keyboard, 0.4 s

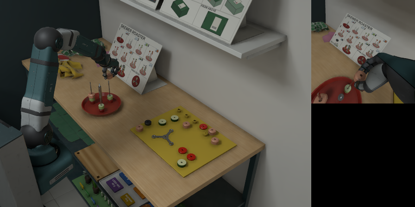R -239 899 1542, -21 96 19, 69 0 73, 28, tips 15 24 124, 24 68 125, 6 68 125. Base. Camera 1081, 0 57 82, 100 0 0

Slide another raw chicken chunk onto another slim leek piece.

> a3 f8 w6 x15
